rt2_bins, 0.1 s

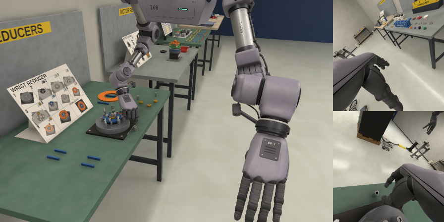R 91 -187 74, 0 1 -100, 50 86 0, 12, tips 15 28 124, 22 65 126, 5 44 71, -11 40 64, -27 38 58. L 593 425 300, 0 0 -100, -100 0 0, 96, tips 15 12 123, 26 -105 124, 5 -106 125, -16 -106 122, -40 -102 103. Base. Camera 1010 416 692, -81 -36 -46, -42 91 3

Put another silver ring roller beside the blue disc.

0 128 128 125 128 128 128 225 128 128 128 128 128 128 128 129 129 128 128 128 128 128 128 128 128 128 128 128 128 0 128 128 128 128 128 128 128 128 128 128 128 128 128 128 128 128 128 128
